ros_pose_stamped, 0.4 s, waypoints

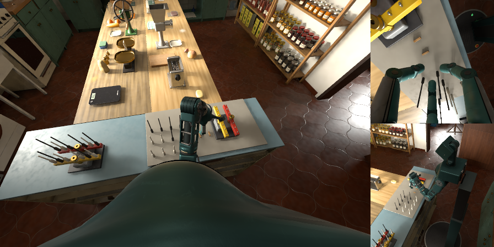R 454 -118 157, 0 0 -100, -59 81 -1, 38, tips 0 -28 153, 24 14 152, -24 14 152. Base. Camera 99 -7 774, 53 -5 -85, -10 -100 0
pose: {position: {x: 0.4541, y: -0.1180, z: 0.1574}, orientation: {x: -0.309, y: 0.951, z: -0.003, w: 0.002}}
gripper: {position: 0.0382}
thumb: {thumb_x: 0.0000, thumb_y: -0.0278, thumb_z: 0.1525}
index: {index_x: 0.0236, index_y: 0.0136, index_z: 0.1524}
middle: {middle_x: -0.0236, middle_y: 0.0136, middle_z: 0.1524}
base: {forward: 0.0000, left: 0.0000, turn_left: 0.000}

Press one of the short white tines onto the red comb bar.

pose: {position: {x: 0.3954, y: -0.0485, z: 0.1309}, orientation: {x: -0.307, y: 0.952, z: 0.002, w: 0.001}}
gripper: {position: 0.0386}
thumb: {thumb_x: 0.0000, thumb_y: -0.0270, thumb_z: 0.1514}
index: {index_x: 0.0240, index_y: 0.0136, index_z: 0.1525}
middle: {middle_x: -0.0240, middle_y: 0.0136, middle_z: 0.1525}
